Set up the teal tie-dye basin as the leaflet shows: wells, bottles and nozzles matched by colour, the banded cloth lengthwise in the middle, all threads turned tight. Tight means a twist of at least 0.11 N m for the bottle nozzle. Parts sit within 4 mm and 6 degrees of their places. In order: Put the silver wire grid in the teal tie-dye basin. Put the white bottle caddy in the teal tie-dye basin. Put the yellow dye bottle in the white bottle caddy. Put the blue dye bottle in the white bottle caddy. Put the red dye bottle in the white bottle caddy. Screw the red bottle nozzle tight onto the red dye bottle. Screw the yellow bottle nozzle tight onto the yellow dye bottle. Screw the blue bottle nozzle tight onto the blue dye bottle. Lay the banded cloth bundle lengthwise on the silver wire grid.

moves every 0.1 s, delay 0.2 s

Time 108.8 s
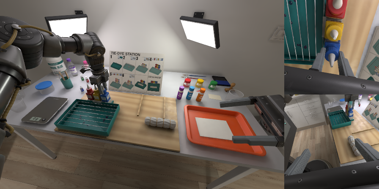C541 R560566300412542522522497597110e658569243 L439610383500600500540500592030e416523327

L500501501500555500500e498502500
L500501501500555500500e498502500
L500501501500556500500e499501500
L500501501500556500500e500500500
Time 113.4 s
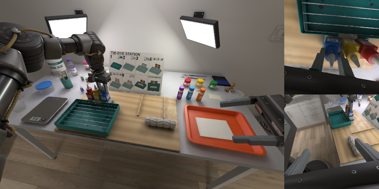C541 R560566300412542522522497597110e658569243 L439610383500600500408500540030e415526327

L500500500500555501500e501498500
L500501500500556501500e500502501
L499501500500555500500e499501500
L499500501500556500500e500500500
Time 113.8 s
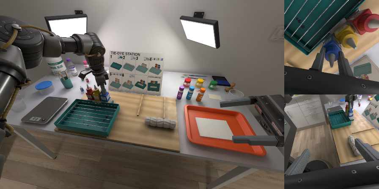C541 R560566300412542522522497597110e658569243 L439610383500600500468500595030e416523327

L500501501500556500500e499500500
L500501500500556500500e499500500
L500500500500556500500e500500500
L500500500500556500500e499501500
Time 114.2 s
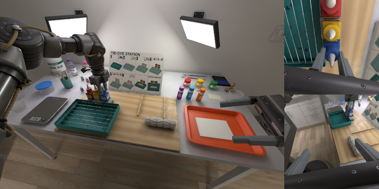C541 R560566300412542522522497597110e658569243 L439610383500600500549500587030e416524327

L500501500500556500500e498502500
L500501500500556500500
L501500500500556500500e500499500
L501500500500556500500e498502501
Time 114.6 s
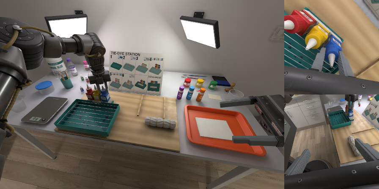C541 R560566300412542522522497597110e658569243 L439610383500600500598500522030e416524327

L500501501500555500500e498502500
L499501501500555500500e500500500
L500500500500555500500e499500500
L500500500500552500500
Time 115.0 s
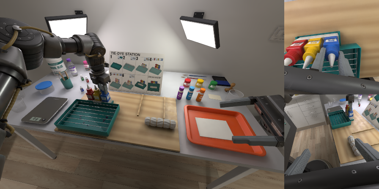C541 R560566300412542522522497597110e658569243 L439610383500600500582500442030e416524327

L500500500500549500500e499501500
L500500500500548500500
L500500501500544500500e499502500
L500501500500528500500
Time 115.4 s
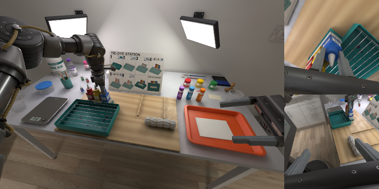C541 R560566300412542522522497597110e658569243 L439610383500600500518500402030e416524327

hold
hold
hold
L500500501500501501510
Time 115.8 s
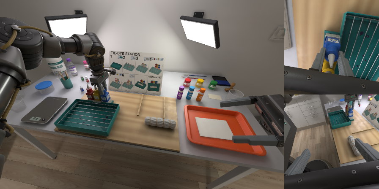C541 R560566300412542522522497597110e658569243 L439610383500600500477500403030e415524327

L500500501500501500508
hold
hold
hold
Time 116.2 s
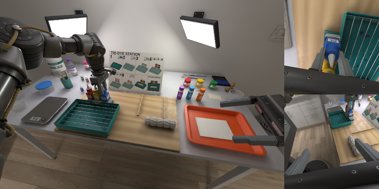C541 R560566300412542522522497597110e658569243 L439610383500600500476500403038e416524327

hold
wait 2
L500491500
L501483499
L505481497501500500500
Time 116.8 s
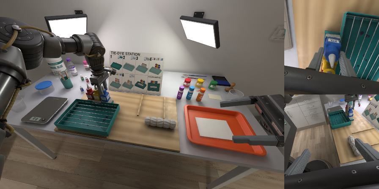C541 R560566300412542522522497597110e658569243 L439610383500600500476500403038e416524327

L509484494502500500500
L516490491506499498500
L525495488511499496534
L534499484517499494500
